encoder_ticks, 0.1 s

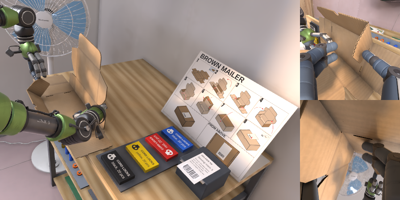R joints -5 8 44 -44 35 -93, 560 -28 814, 35 78 -52, -92 19 -34, 45, tips 0 -32 146, 12 30 147, -12 30 147. L joints 13 4 82 8 -88 -104, 466 196 872, -1 -74 -67, 0 67 -74, 45, tips 0 32 145, 12 -31 146, -12 -31 146. Torso joints 768. Base. Camera 146 -711 1433, 61 57 -56, 74 -65 15
1987,2143,2547,1550,2442,990,45,0,-32,146,12,30,147,-12,30,147,2201,2088,2981,2134,1051,861,45,0,32,145,12,-31,146,-12,-31,146,768,0,0,2048

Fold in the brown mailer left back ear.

1983,2153,2514,1586,2458,942,47,0,-28,145,12,41,150,-12,31,147,2248,2147,2914,2145,1052,828,45,0,32,145,12,-31,147,-12,-31,146,767,0,0,2048
